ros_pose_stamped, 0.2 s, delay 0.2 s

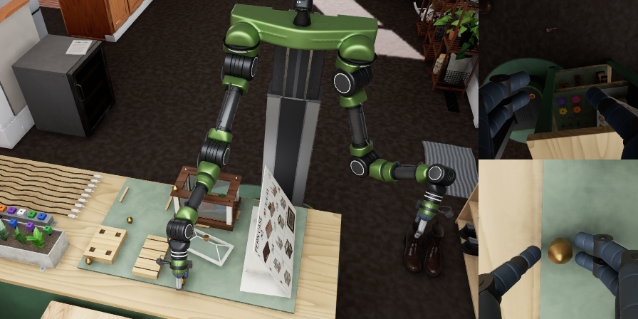R 776 -292 857, 0 0 -100, -99 -17 1, 35, tips 0 -27 145, 12 25 147, -12 25 146. L 435 559 994, 0 0 -100, 97 -24 0, 59, tips 0 39 145, 12 -38 147, -12 -38 147. Base. Camera 1560 82 2301, -71 -15 -69, -21 98 1
right_pose: {position: {x: 0.7763, y: -0.2920, z: 0.8571}, orientation: {x: 0.764, y: -0.646, z: 0.000, w: 0.003}}
right_gripper: {position: 0.0349}
right_thumb: {thumb_x: 0.0000, thumb_y: -0.0269, thumb_z: 0.1452}
right_index: {index_x: 0.0115, index_y: 0.0251, index_z: 0.1466}
right_middle: {middle_x: -0.0115, middle_y: 0.0252, middle_z: 0.1464}
left_pose: {position: {x: 0.4353, y: 0.5591, z: 0.9942}, orientation: {x: -0.788, y: -0.616, z: -0.001, w: 0.000}}
left_gripper: {position: 0.0594}
left_thumb: {thumb_x: 0.0000, thumb_y: 0.0386, thumb_z: 0.1454}
left_index: {index_x: 0.0115, index_y: -0.0379, index_z: 0.1468}
left_middle: {middle_x: -0.0115, middle_y: -0.0379, middle_z: 0.1469}
base: {forward: 0.0000, left: 0.0000, turn_left: 0.000}

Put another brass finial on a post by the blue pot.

right_pose: {position: {x: 0.7765, y: -0.2922, z: 0.8565}, orientation: {x: 0.763, y: -0.646, z: 0.000, w: 0.003}}
right_gripper: {position: 0.0256}
right_thumb: {thumb_x: 0.0000, thumb_y: -0.0229, thumb_z: 0.1452}
right_index: {index_x: 0.0115, index_y: 0.0201, index_z: 0.1466}
right_middle: {middle_x: -0.0115, middle_y: 0.0212, middle_z: 0.1464}
left_pose: {position: {x: 0.4353, y: 0.5591, z: 0.9940}, orientation: {x: -0.788, y: -0.616, z: -0.001, w: 0.000}}
left_gripper: {position: 0.0599}
left_thumb: {thumb_x: 0.0000, thumb_y: 0.0380, thumb_z: 0.1454}
left_index: {index_x: 0.0115, index_y: -0.0374, index_z: 0.1469}
left_middle: {middle_x: -0.0115, middle_y: -0.0378, middle_z: 0.1469}
